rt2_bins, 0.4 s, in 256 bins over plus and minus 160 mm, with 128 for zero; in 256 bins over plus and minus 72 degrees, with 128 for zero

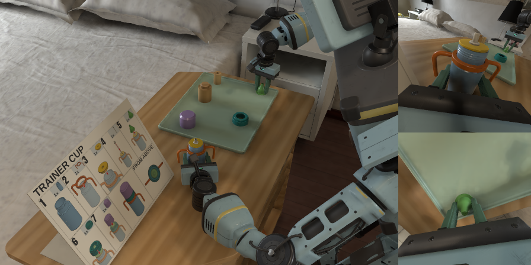R 375 -500 25, 0 0 -100, 91 -42 1, 31. L 564 -30 48, 28 -94 -18, -96 -29 0, 59. Base. Camera 383 963 996, 13 -76 -64, -99 -17 0

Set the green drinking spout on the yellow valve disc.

0 132 138 149 128 128 128 197 128 128 128 128 128 128 142 128 128 128
